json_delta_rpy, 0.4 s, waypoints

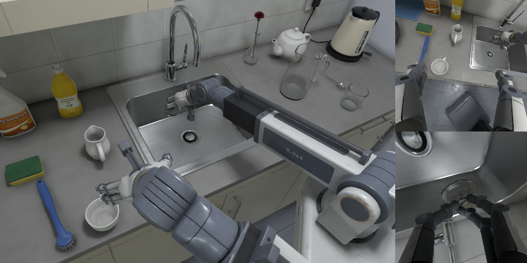R 621 -535 187, 57 -31 -76, 69 68 25, 3, tips 0 -12 145, 12 18 147, -12 -2 143. L 539 -41 464, 44 -50 -75, -64 -76 14, 126, tips 0 75 145, 12 -74 147, -12 -74 147. Camera 372 257 1003, 11 -64 -76, -96 -28 9

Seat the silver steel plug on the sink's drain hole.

{"right": {"position": {"x": -69.1, "y": -12.8, "z": -96.4}, "rotation": {"roll": -0.1, "pitch": 0.0, "yaw": 28.0}, "grip": 0.00, "thumb": {"thumb_x": 0.0, "thumb_y": 8.6, "thumb_z": -3.3}, "index": {"index_x": 0.0, "index_y": -13.2, "index_z": -4.3}, "middle": {"middle_x": 0.0, "middle_y": -1.2, "middle_z": -0.7}}, "left": {"position": {"x": 0.1, "y": -0.2, "z": -0.1}, "rotation": {"roll": 0.0, "pitch": -0.1, "yaw": 0.0}}}
